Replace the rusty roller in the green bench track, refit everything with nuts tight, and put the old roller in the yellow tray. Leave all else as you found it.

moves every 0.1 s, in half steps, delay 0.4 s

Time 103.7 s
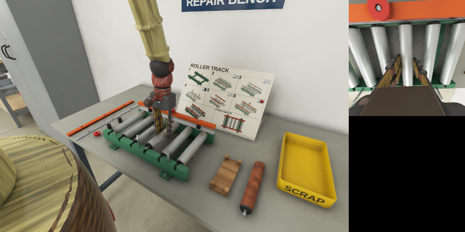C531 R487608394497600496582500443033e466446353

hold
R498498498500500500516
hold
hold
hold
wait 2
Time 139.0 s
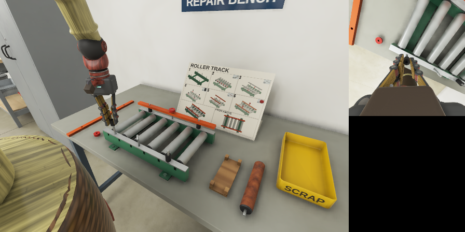C531 R435590395500600500600500492017e431428346

hold
R499500496
R499504496
R501508496
R500508498
R500508498
R501508496
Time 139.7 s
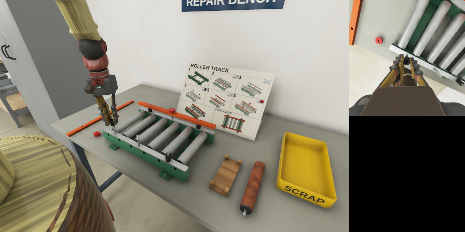C531 R435590395500600500600500492017e431428346

R499508496
R498508498
R500508498
R501508496
R501508496
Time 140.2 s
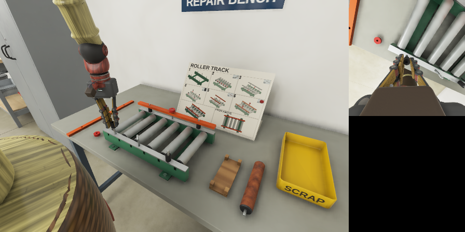C531 R435593395500600500600500492017e431431348

R500508498
R500508498
R499508496
R499508496
R501508496
